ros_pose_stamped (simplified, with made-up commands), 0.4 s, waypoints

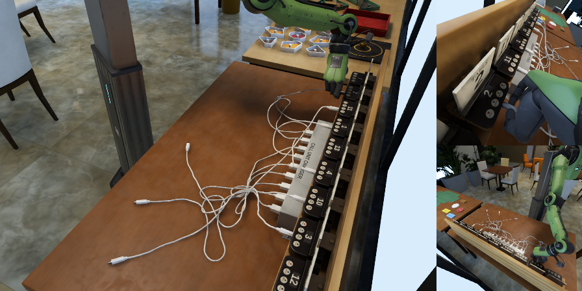R 457 -575 917, 23 -4 -97, -83 -53 -18, 0, tips 16 37 105, 19 56 107, 6 45 63, -10 43 55. Base. Camera -400 -1205 1536, 40 65 -65, 86 -52 1
pose: {position: {x: 0.4573, y: -0.5750, z: 0.9172}, orientation: {x: -0.867, y: 0.485, z: -0.113, w: 0.038}}
gripper: {position: 0.0000}
thumb: {thumb_x: 0.0160, thumb_y: 0.0368, thumb_z: 0.1047}
index: {index_x: 0.0186, index_y: 0.0565, index_z: 0.1073}
middle: {middle_x: 0.0062, middle_y: 0.0446, middle_z: 0.0631}
ring: {ring_x: -0.0100, ring_y: 0.0432, ring_z: 0.0552}
base: {forward: 0.0000, left: 0.0000, turn_left: 0.000}

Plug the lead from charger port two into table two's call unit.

pose: {position: {x: 0.4618, y: -0.5756, z: 0.9181}, orientation: {x: -0.868, y: 0.482, z: -0.114, w: 0.039}}
thumb: {thumb_x: 0.0162, thumb_y: 0.0383, thumb_z: 0.1037}
index: {index_x: 0.0191, index_y: 0.0545, index_z: 0.1064}
middle: {middle_x: 0.0062, middle_y: 0.0447, middle_z: 0.0631}
ring: {ring_x: -0.0099, ring_y: 0.0428, ring_z: 0.0556}
base: {forward: 0.0001, left: 0.0000, turn_left: 0.000}
